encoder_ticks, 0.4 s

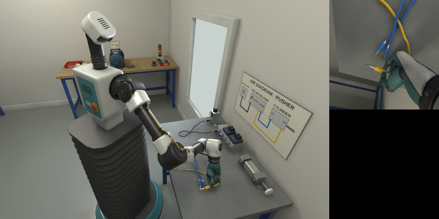R joints -24 54 90 36 -93 -27, 112 -602 46, -78 -50 -37, 33 16 -93, 0, tips 17 35 106, 19 54 108, 6 45 63, -10 43 56, -22 42 51. Torso joints 398. Base. Camera -447 -729 892, 66 51 -55, 61 -79 -1
1780,2660,3077,2454,995,1739,0,17,35,106,19,54,108,6,45,63,-10,43,56,-22,42,51,398,0,0,2048

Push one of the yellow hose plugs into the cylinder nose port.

1773,2667,3076,2436,1020,1893,0,19,41,103,20,48,104,6,45,63,-10,43,56,-21,41,51,398,0,0,2048
